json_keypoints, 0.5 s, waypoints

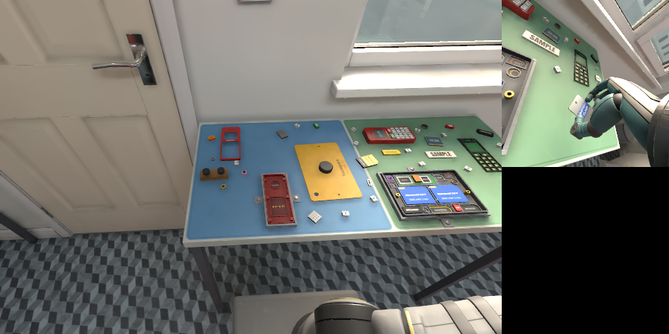R 346 -523 845, 0 -1 -100, 84 -55 0, 18, tips 14 18 91, 14 59 92, 5 37 54. Base. Head -3 48. Camera 17 155 1326, 67 -4 -74, -5 -100 0
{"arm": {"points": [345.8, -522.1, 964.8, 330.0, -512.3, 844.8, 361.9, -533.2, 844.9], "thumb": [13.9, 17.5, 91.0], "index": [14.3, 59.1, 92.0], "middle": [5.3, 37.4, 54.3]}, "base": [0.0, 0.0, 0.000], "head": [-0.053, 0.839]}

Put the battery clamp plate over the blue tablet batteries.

{"arm": {"points": [346.0, -523.6, 963.9, 336.5, -517.8, 843.9, 355.8, -530.4, 844.0], "thumb": [13.7, 20.6, 89.6], "index": [14.3, 53.7, 90.3], "middle": [5.4, 37.5, 54.2]}, "base": [-7.2, 31.4, 0.000], "head": [-0.056, 0.839]}
